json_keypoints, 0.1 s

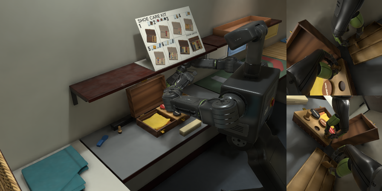R 582 -273 65, 18 2 -98, 21 98 5, 28, tips 15 25 125, 23 69 125, 6 69 125, -10 41 66, -21 39 59. L 529 -157 68, 6 10 -99, -100 2 -5, 4, tips 15 -36 124, 24 -57 125, 6 -54 125, -10 -43 56, -22 -42 51. Base. Camera -245 1056 913, 56 -68 -48, -79 -60 -6
{"right": {"points": [560.6, -274.7, 183.4, 577.0, -296.4, 64.1, 587.3, -249.1, 66.7], "thumb": [14.9, 25.2, 124.6], "index": [23.5, 68.6, 125.1], "middle": [6.0, 68.8, 125.2], "ring": [-9.9, 40.5, 66.0], "little": [-21.5, 39.0, 59.5]}, "left": {"points": [522.1, -168.9, 186.9, 516.6, -156.5, 67.0, 540.9, -157.0, 68.4], "thumb": [15.3, -36.0, 124.2], "index": [23.7, -57.1, 125.0], "middle": [5.9, -53.7, 124.6], "ring": [-10.3, -42.8, 56.1], "little": [-22.1, -41.9, 50.6]}, "base": [0.0, 0.0, 0.000]}

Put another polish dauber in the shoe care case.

{"right": {"points": [561.0, -274.7, 183.1, 577.3, -296.4, 63.7, 587.6, -249.2, 66.4], "thumb": [15.0, 24.9, 124.5], "index": [23.5, 68.6, 125.0], "middle": [5.9, 69.0, 125.3], "ring": [-9.9, 40.8, 66.2], "little": [-21.3, 38.9, 59.5]}, "left": {"points": [521.9, -168.6, 186.4, 518.3, -156.2, 66.7, 538.3, -156.6, 67.7], "thumb": [16.2, -35.9, 124.2], "index": [23.8, -58.0, 124.8], "middle": [5.9, -53.6, 125.5], "ring": [-10.6, -42.2, 56.0], "little": [-21.7, -41.9, 50.5]}}
